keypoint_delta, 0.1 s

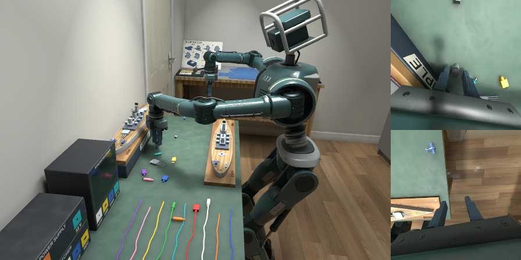R 95 506 1630, 1 100 0, -6 0 100, 42. L -162 616 1202, 0 100 1, 67 1 -74, 31. Base. Camera 655, 1 42 91, 100 -3 0

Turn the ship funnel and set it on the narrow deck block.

R500500500 L500519501499500500499500499 B500500500
